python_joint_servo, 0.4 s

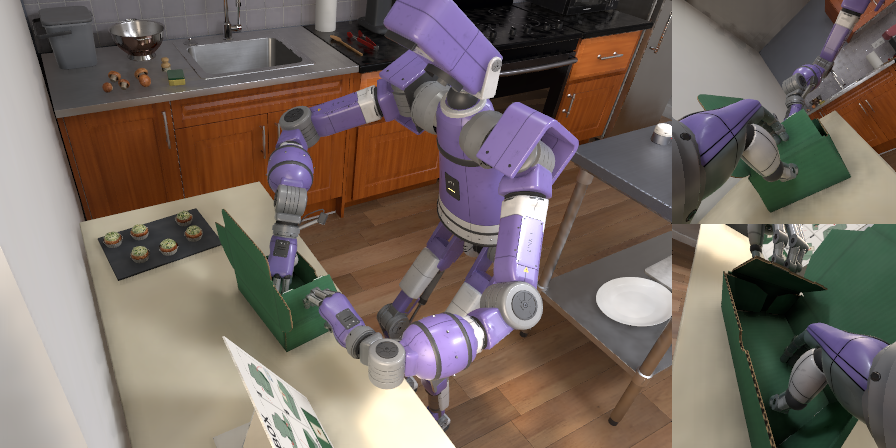R joints 85 37 -83 98 55 -47 19, 514 -35 867, 1 0 -100, 68 73 1, 55, tips 12 9 124, 21 77 125, 4 79 125, -12 80 122. L joints 56 36 -31 69 128 -75 -89, 507 124 933, 5 -72 -69, -8 69 -72, 40, tips 15 -18 124, 21 -72 125, 4 -75 125, -12 -76 122. Torso joints 458. Base. Camera 947 782 1772, -46 -65 -60, -84 54 5
right.servo_j([1.487, 0.651, -1.450, 1.719, 0.960, -0.827, 0.339])
right.gripper.move(0.055)
right.move_thumb(0.012, 0.009, 0.124)
right.move_index(0.021, 0.077, 0.125)
right.move_middle(0.004, 0.079, 0.125)
right.move_ring(-0.012, 0.080, 0.122)
left.servo_j([0.983, 0.637, -0.538, 1.208, 2.240, -1.310, -1.547])
left.gripper.move(0.040)
left.move_thumb(0.015, -0.018, 0.124)
left.move_index(0.021, -0.072, 0.125)
left.move_middle(0.004, -0.075, 0.125)
left.move_ring(-0.012, -0.076, 0.122)
torso.move(0.458)
base.move(0.000, 0.000, 0.000)

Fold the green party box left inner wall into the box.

right.servo_j([1.468, 0.647, -1.458, 1.701, 0.950, -0.806, 0.334])
right.gripper.move(0.040)
right.move_thumb(0.015, 0.016, 0.124)
right.move_index(0.021, 0.079, 0.125)
right.move_middle(0.004, 0.080, 0.125)
right.move_ring(-0.012, 0.081, 0.122)
left.servo_j([1.051, 0.675, -0.667, 1.329, 2.096, -1.187, -1.396])
left.gripper.move(0.043)
left.move_thumb(0.016, -0.017, 0.124)
left.move_index(0.021, -0.076, 0.126)
